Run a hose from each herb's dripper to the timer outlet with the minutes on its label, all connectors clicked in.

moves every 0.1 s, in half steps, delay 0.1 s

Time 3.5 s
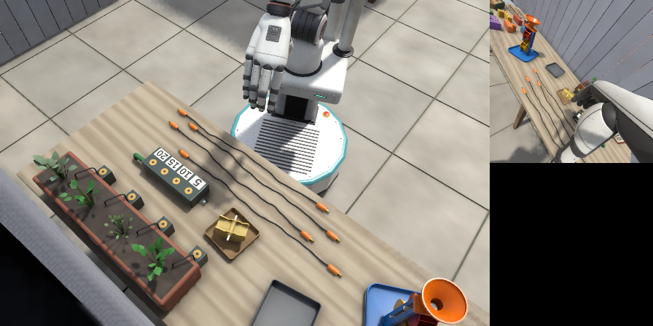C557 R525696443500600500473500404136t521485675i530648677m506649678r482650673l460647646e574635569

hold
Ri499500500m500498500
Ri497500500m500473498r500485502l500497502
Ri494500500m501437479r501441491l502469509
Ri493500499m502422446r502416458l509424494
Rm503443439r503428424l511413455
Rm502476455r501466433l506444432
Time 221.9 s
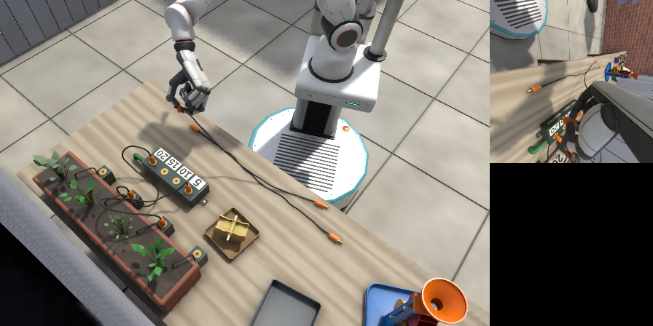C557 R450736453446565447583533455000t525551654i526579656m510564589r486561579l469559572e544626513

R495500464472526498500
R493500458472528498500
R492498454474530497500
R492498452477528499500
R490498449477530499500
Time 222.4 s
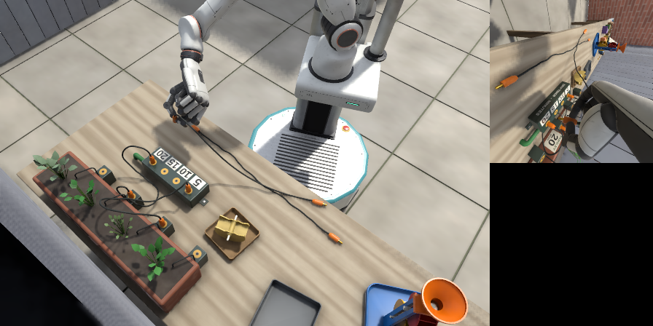C557 R446735441432553450566515426000t525551655i526579656m510564589r486561579l469559572e545625512

R489500443479532498500t503527485i505475484
R488502435480532496500
R486510427482532495500
R482524420483532493500
R482550422489526491500
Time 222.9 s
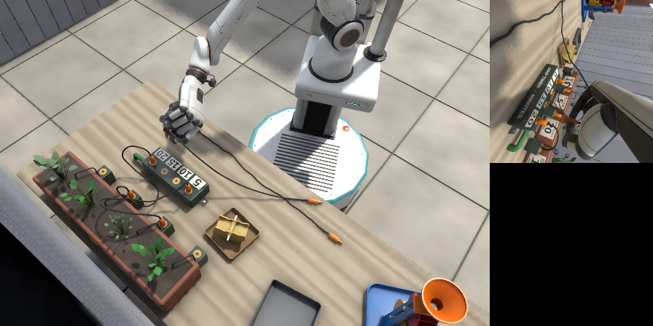C557 R442735426421549462544499410000t524551654i526579656m510564589r486561579l469559572e544627505

R487566431493516492500
R492558452497508497500
R499538475
R503522489
R503514495t503525486i505476485m500500499r499501499
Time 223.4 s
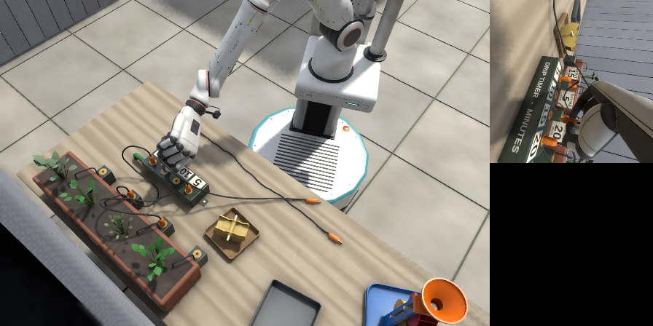C557 R437749411419552471529492405000t524551654i526579656m510564589r486561579l469559572e535636493

Rt503521489i504480489m500501498r499502498l500501499
Rt502517492i503484492m500501497l500501498
Rt501513494i502488494l500501499
Rm499500500
Rl501499501
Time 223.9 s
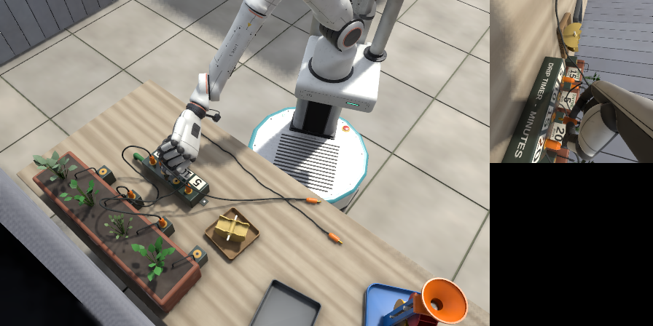C557 R437751411419551471530492405001t524550655i526580657m510565586r485562578l468560570e535636493

Rm500499502r500500501
hold
R502502501
R502508501
R502510501
R502508501
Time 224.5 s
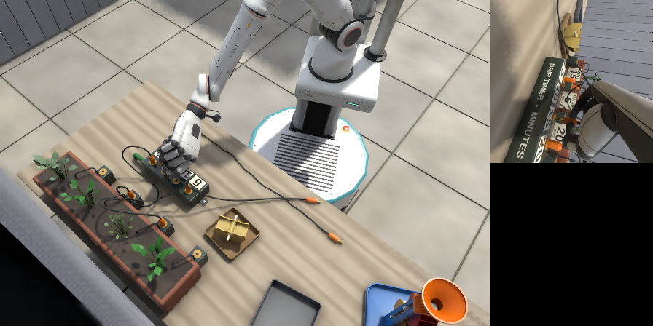C557 R438752411419551470530492405000t524550655i526580657m509564588r486562579l469559571e534637493

R501506502
R500504500
R502502499
R502502501
R502502501
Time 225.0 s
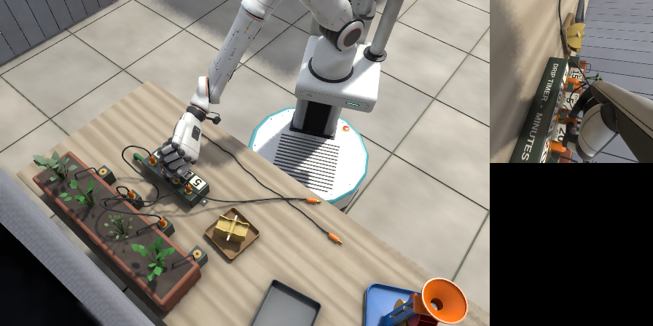C557 R437754411419551470530492405000t524550655i526580657m509564588r486562579l469559571e533638492

R501502502
R502502501
R502504501
R502506501
R502508501t503516493i503485492m500500501r500499500l501500501
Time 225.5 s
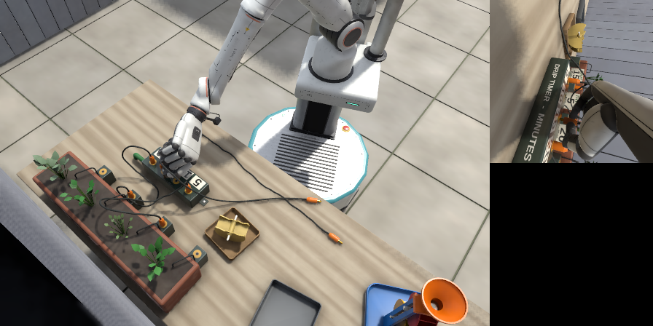C557 R438755411419551470530492405000t524550655i526580657m509564588r486562579l469559571e533639492

R501510502t503519491i503482490
R501498502t504522488i504479487
Rt504523488i502477486
Ri495478486
Ri501477485
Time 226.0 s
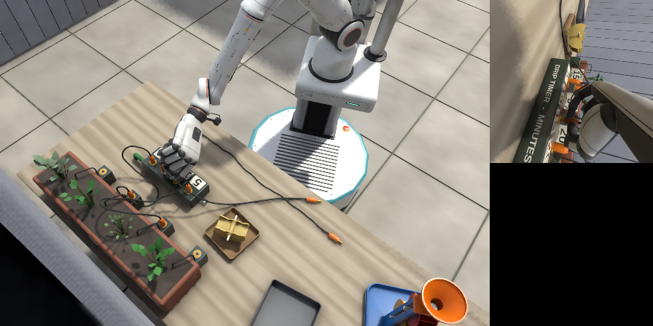C557 R438755411420552471530492405000t521552654i530580658m509564589r486561579l469559572e533639492

R502496499
hold
Rt506521489i504478486m500500499
Rt505517491i503482489m500501498r500501498l500501499
Rt505513494i502486492
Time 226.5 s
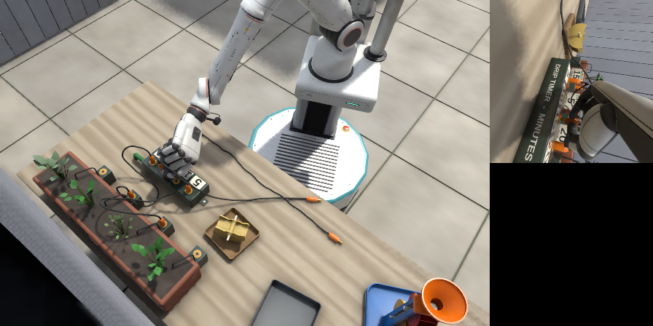C557 R438755411419551471530492405000t521552655i526580658m509564589r486561579l469559572e533639492

Rt505512494r500501499
Rm500500501l501500501
hold
hold
hold
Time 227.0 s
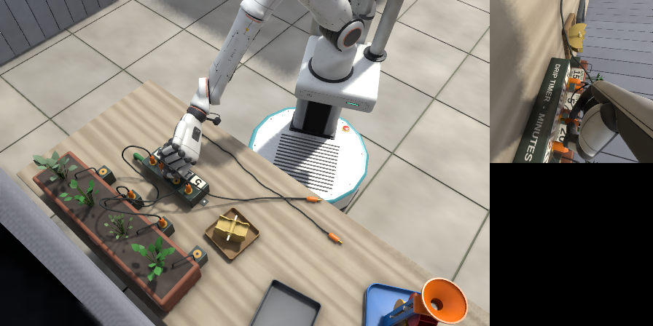C557 R438755411419551470530492405000t522551655i526580658m509565588r486562578l469560571e533639492

R502496501
R502494501501500504500
R505494503502500506500
R507498504502500506500
hold
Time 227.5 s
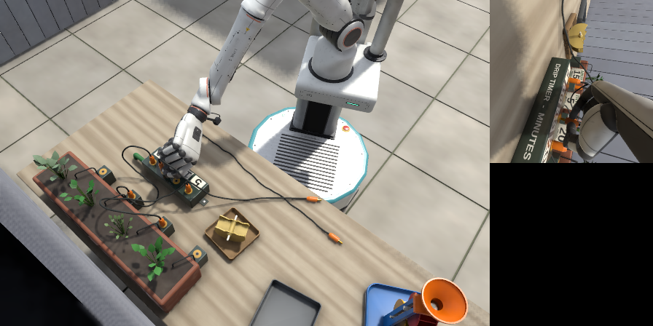C557 R438755411418550471530494405000t522551655i526580658m509565588r486562579l469560571e533638492

R502498501501500502500
hold
Rt502513493r500499500l501499501
hold
hold
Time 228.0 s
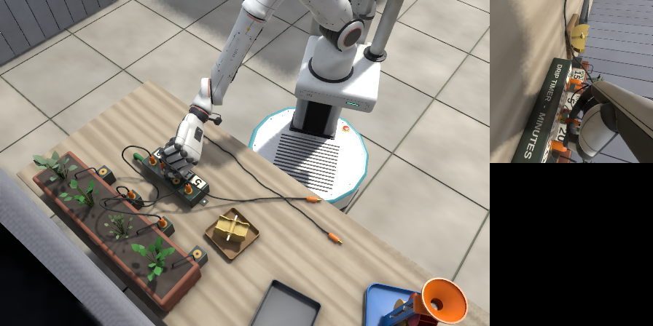C557 R438755411418549471530495405000t522551655i526580658m509565588r486561579l469560572e533638492

hold
hold
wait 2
R501500502
hold
R502502501
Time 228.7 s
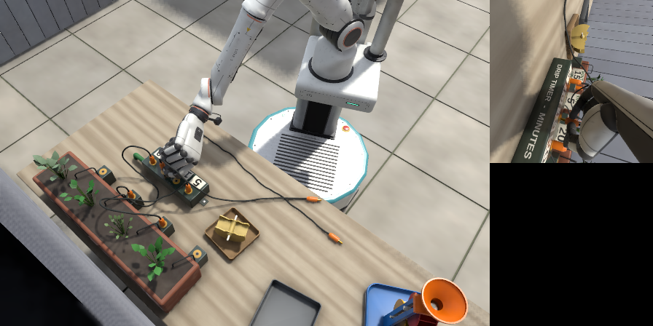C557 R438755411418549471530495405000t522551655i526580658m509565588r486561579l469559572e533638491

hold
R502502501
R501502502
R501504502
R502504501
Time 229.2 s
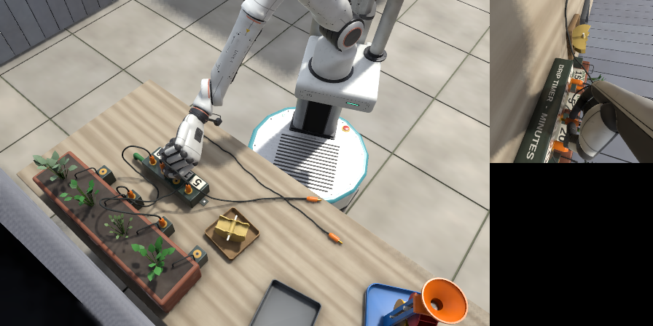C557 R438756411418549471530495405000t522551655i526580658m509565588r486561579l469559572e533639491

R502506501t502515493i503484491m500499501
R502510501t503518491i504482489
R501512502t504520489i505479487
R501498502t505523488i505476485
Rt505524487i505475484
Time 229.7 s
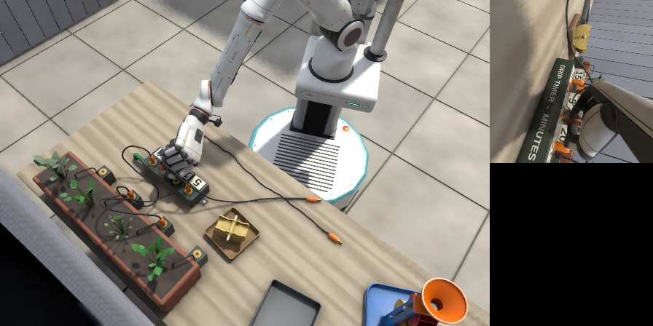C557 R438757411417548471530495405000t521551654i526580658m509564589r486561579l469559572e532639491

hold
hold
hold
hold
R503506503497500503500t504525486i504474483
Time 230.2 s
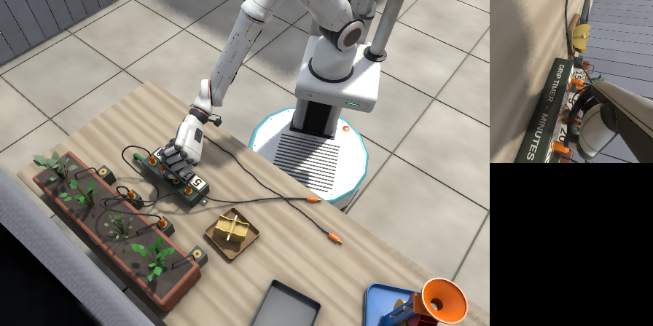C557 R438756411418549471530495405000t521551655i527580658m509564589r486561579l469559572e532639491

R506510505495500504500t505526485i505473482
R506518506497500503500
R506524506
R506528505
R504530505
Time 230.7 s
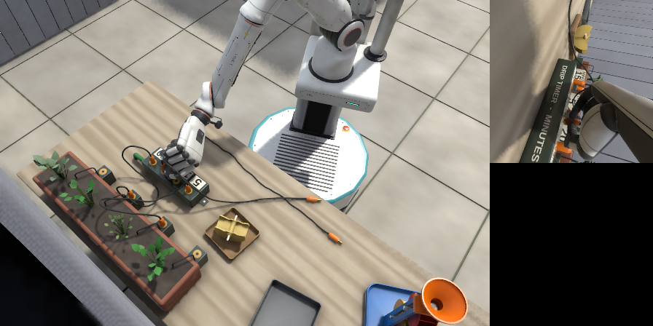C557 R439758412416545470530492405000t520552654i526580658m509564589r486561579l469559572e531641490

R504538505t508526485
R506538506
R506534506
hold
hold
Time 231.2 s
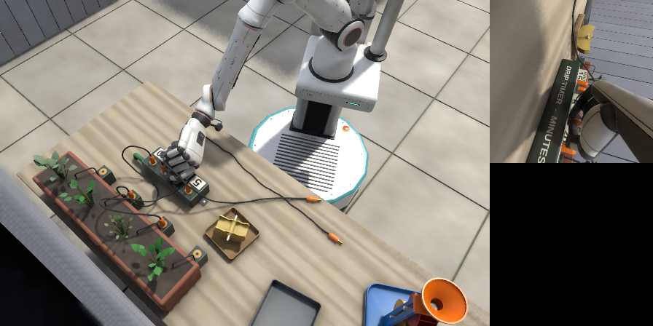C557 R438760412416545469530492405000t518552654i525581658m509564589r486561579l469559572e529643490

hold
R506520505
R503510503
R502500501
R502492501
R501492502
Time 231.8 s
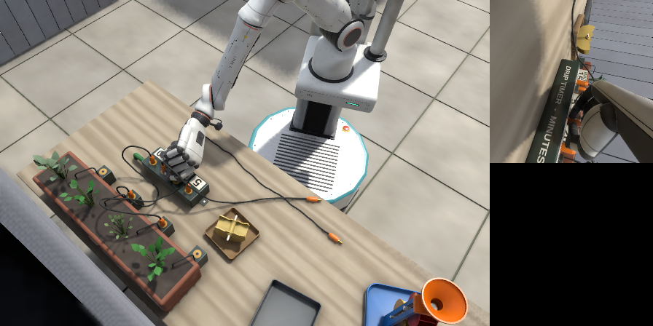C557 R438760412417546470530493405000t519552654i526580658m509564589r486561579l469559572e530642490

R501492502
hold
R502492501
hold
hold
R502496501t504514494i503486492
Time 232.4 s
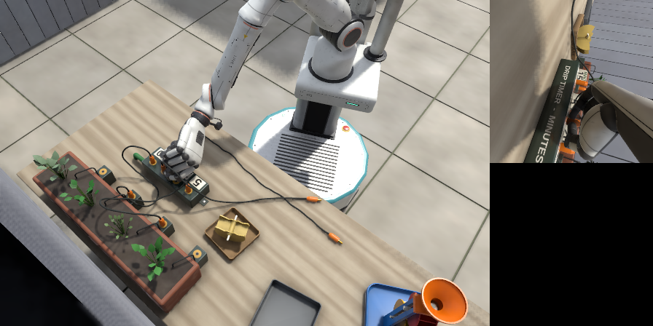C557 R438759412416546470530493405000t520552654i526580658m509564589r486561579l469559572e530642490

R503500503t499500500i500499500
R503502503t500499500i500501500
Rt500498500i499502500
Rt500497500i499502500
Rt500497500i499503500
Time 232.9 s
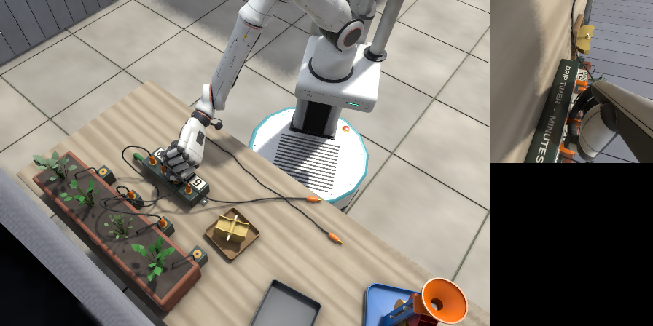C557 R438760412416546470530493405002t520550655i525582658m509564589r486561579l469559572e530642490

R505496503t502492500i499510499m500499506r500498505l501498504
R507492504t503489501i499514498m500499508l500498505
R514484504t503493500i499509498m500499508r500497510l501498508
R519476507t502497500i500503499m500500508l501499506
R524462509i500499500m499499508r500500505l500500504
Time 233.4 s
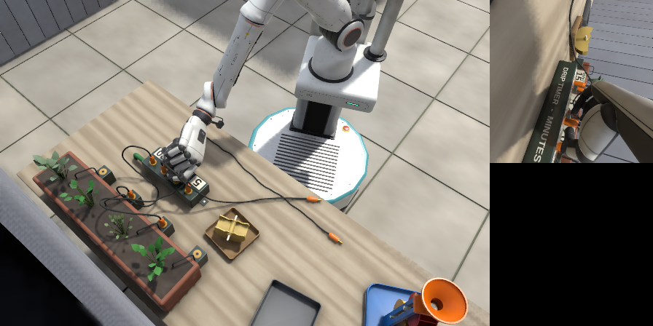C557 R441757413416546470530493405018t523540655i524595656m509562599r486558589l469556580e533639491

R530450510r500500503l500500502
R540438513i500499500r500500503l500500502
R546432515m500500501l501500502
R547422517r500499502l501500502
R543420516l501499502
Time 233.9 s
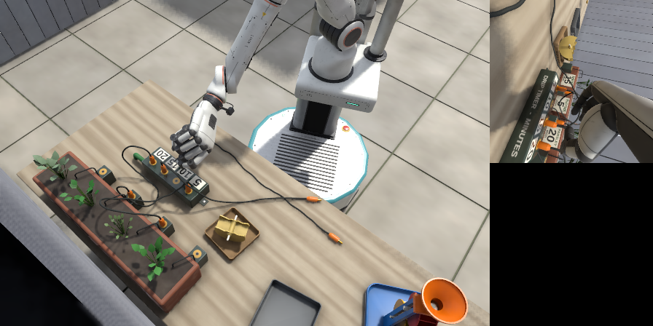C557 R450742416416546470530493405017t524540655i524594657m508561604r486558592l469556583e544629497

R542424514
R540440513r500500501
R533456511m500500501
R525472507
R513486502
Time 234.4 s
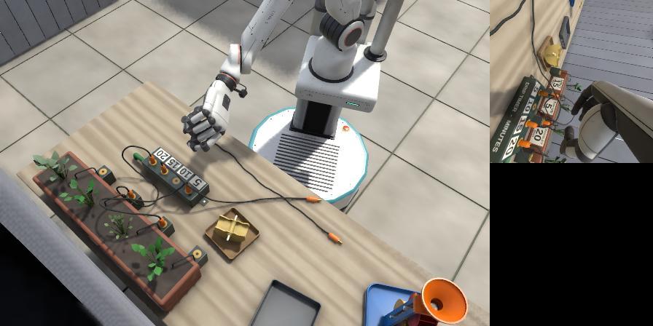C557 R460726419416546470530493405017t524540655i524594657m509561605r486557594l470555585e561619506

hold
R500500500
hold
R504498499501498502500
R520496490506492505500
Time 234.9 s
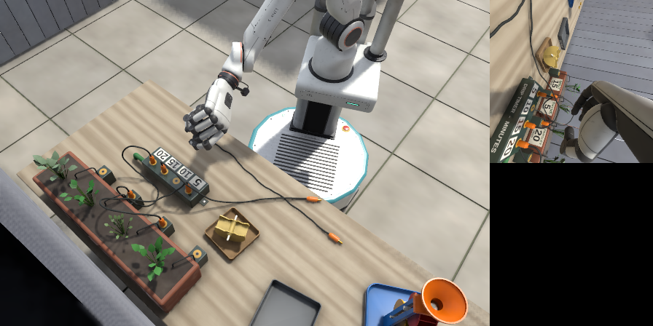C557 R461725419416546470531493405016t524540655i524594657m509561605r486557594l470555585e563619507

R537492478514484510500
R548488471522474518500
R552488465531464526500
R549490468534462529500
R546490471533462532500
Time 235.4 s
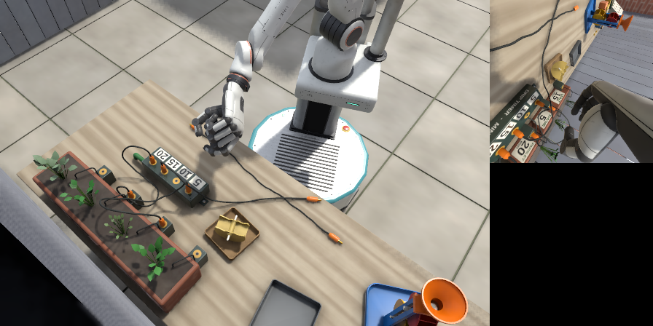C557 R472722411417539459550518415016t524540655i524594657m509561605r486557594l470555585e568617508

R542492474533462534500
R540494475533462534500
R537494476531464534500
R533492479530464537500
R531492480530466537500
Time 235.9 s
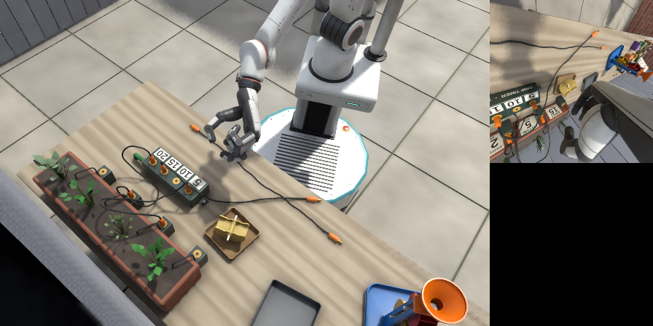C557 R484720404424527441561559448016t524540655i524594657m509561605r486557594l470555585e574616510

R531494480530466537500
R530494482528466537500
R528496483527466540500
R531496484525466540500
R531498484525466540500
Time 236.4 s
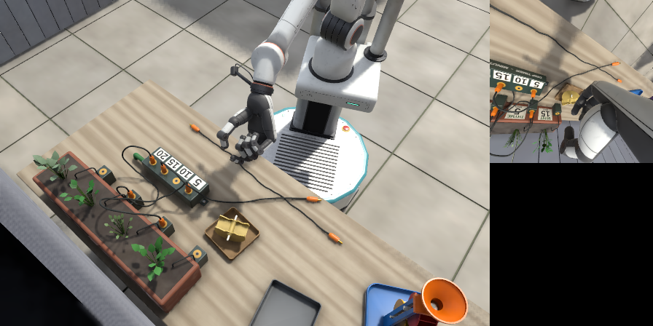C557 R494718397440518422540591489016t524540655i524594657m509561605r486557594l470555585e578615511

R529498487525466540500
R529498487523466541500
R530498489521466542500
R531500491521466542500
R531502491522464544500
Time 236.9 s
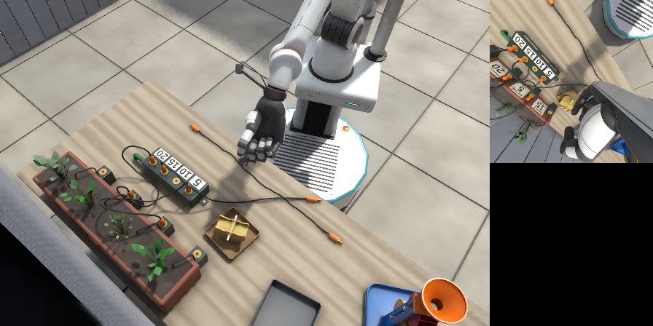C557 R502718393459516410504599515016t524540655i524594657m509561605r486557594l470555585e580615512

R529502491519464542500
R529502493519464542500
R530504495517464541500
R530504495514466538500
R529504498513468536500
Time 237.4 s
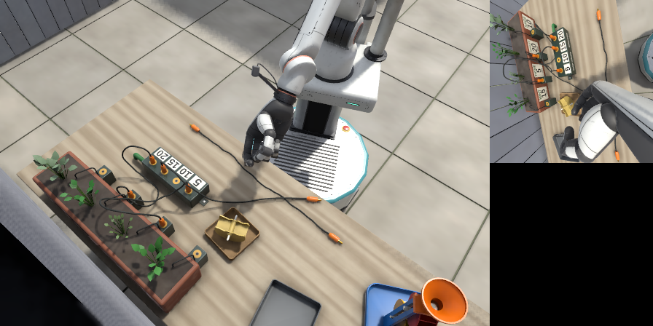C557 R513719390488522403454585525016t524540655i524594657m509561605r486557594l470555585e582615513

R529504498513466536500
R530506497512462538500
R532508496512458538500
R535508498512458538500
R537508497510456541500
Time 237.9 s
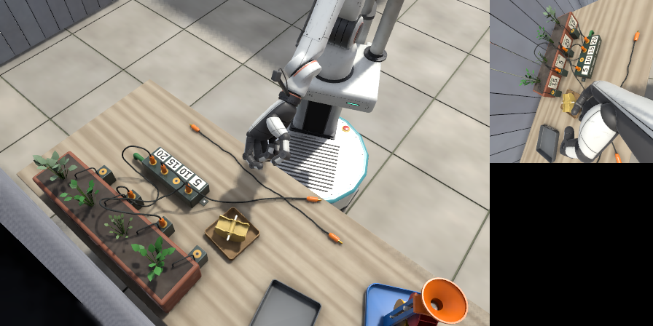C557 R521721389511532406422562512016t524540655i524594657m509561605r486557594l470555585e582615514

R537508497510456539500
R537510497509456537500
R538508495507454536500
R540508494507452536500
R540508494507452536500
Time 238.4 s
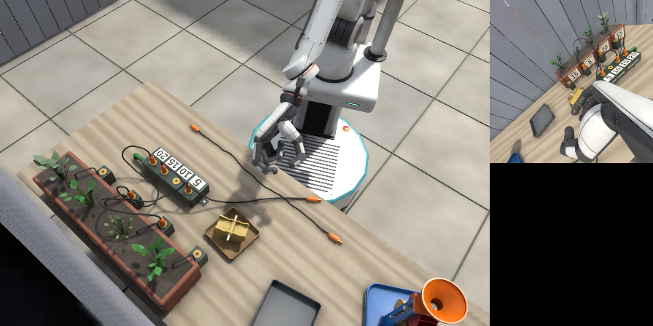C557 R533725389534548419407530478016t524540655i524594657m509561605r486557594l470555585e581615513

R541510496506452534500
R541514496506450532500
R541516496505448530500
R541520496504448528500
R541528496506446525500
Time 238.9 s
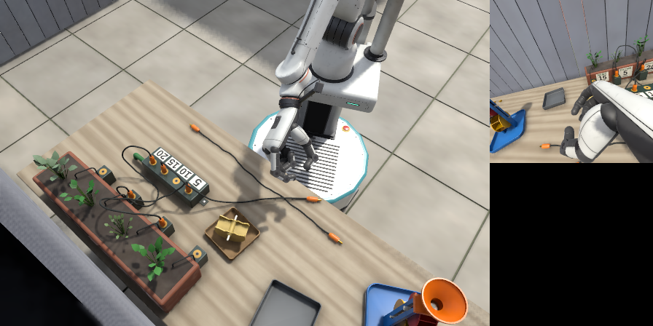C557 R545730389550565443422505438016t524540655i524594657m509561605r486557594l470555585e578616509

R537534497508446525500
R532540501507446523500
R530548501509444522500
R525560505510444520500
R521570508511448515500
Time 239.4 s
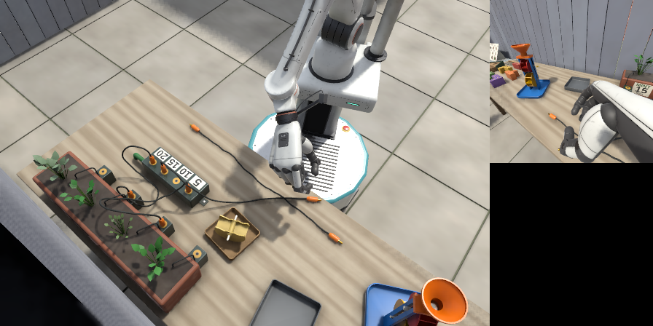C557 R555742390554581477464497407016t524540655i524594657m509561605r486557594l470555585e570619498

R517582514507464510500
R519594519504484505500
R514580519
R509552514
R505528509
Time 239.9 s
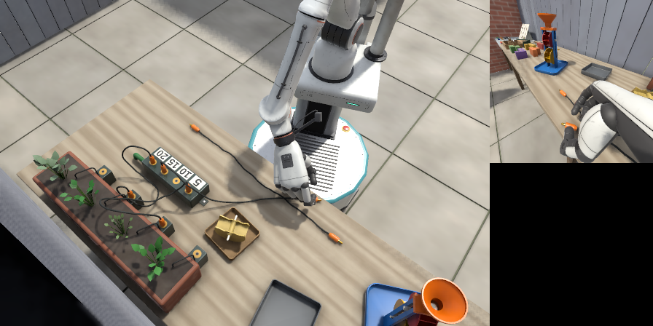C557 R560765395552585493486500401016t524540655i524594657m509561605r486557594l470555585e560628482

R504516505
R501506504
hold
R501498502
hold
hold
